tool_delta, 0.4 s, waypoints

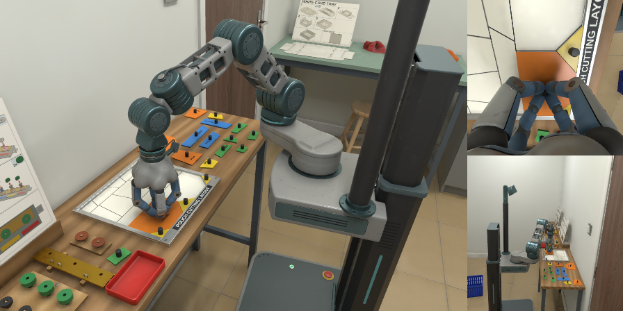R -172 605 708, 0 100 0, 38 0 -92, 8, tips 0 -14 157, 14 0 157, 0 14 157, -14 0 157. Base. Camera 634, 2 53 85, 100 -3 0

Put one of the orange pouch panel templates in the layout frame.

R499501498499501501515t500492500i507500500m500507500r493500500 B500500500
